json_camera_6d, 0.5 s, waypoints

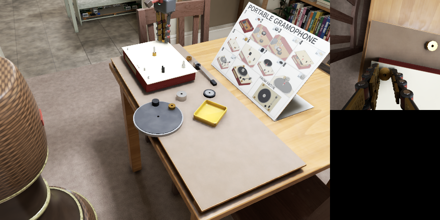R -3 -329 1221, -1 76 65, 63 51 -59, 23. Base. Camera 658, 0 -76 -65
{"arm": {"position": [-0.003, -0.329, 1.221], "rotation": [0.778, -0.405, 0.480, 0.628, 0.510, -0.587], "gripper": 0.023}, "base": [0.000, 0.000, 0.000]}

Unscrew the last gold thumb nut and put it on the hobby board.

{"arm": {"position": [-0.003, -0.330, 1.221], "rotation": [-0.290, -0.624, 0.725, 0.957, -0.182, 0.226], "gripper": 0.018}, "base": [0.000, 0.000, 0.000]}
